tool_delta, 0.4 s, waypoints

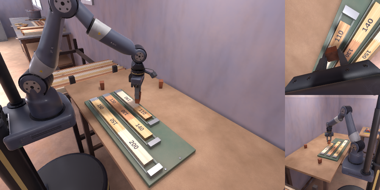R -13 471 731, 0 100 0, -19 0 -98, 35. Base. Camera 590, 1 54 84, 100 -2 0

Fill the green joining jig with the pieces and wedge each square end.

R544588500500501535465 B500500500
